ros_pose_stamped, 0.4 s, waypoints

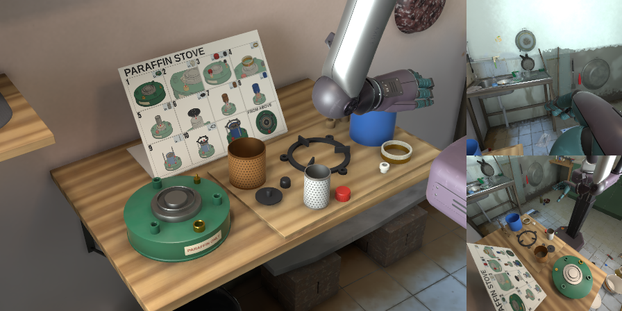R 401 -17 329, 55 -54 -64, -47 -83 30, 96, tips 15 -12 123, 21 106 124, 4 106 125, -13 107 122, -28 104 102. Base. Camera -318 747 868, 73 -40 -56, -51 -86 -4
pose: {position: {x: 0.4008, y: -0.0168, z: 0.3289}, orientation: {x: 0.890, y: -0.169, z: 0.352, w: 0.236}}
gripper: {position: 0.0960}
thumb: {thumb_x: 0.0149, thumb_y: -0.0120, thumb_z: 0.1231}
index: {index_x: 0.0211, index_y: 0.1056, index_z: 0.1242}
middle: {middle_x: 0.0039, middle_y: 0.1063, middle_z: 0.1253}
ring: {ring_x: -0.0125, ring_y: 0.1067, ring_z: 0.1216}
little: {little_x: -0.0281, little_y: 0.1044, little_z: 0.1022}
base: {forward: 0.0000, left: 0.0000, turn_left: 0.000}

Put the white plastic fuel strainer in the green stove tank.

pose: {position: {x: 0.4011, y: -0.0167, z: 0.2484}, orientation: {x: 0.890, y: -0.169, z: 0.352, w: 0.236}}
base: {forward: 0.0001, left: -0.0001, turn_left: 0.000}
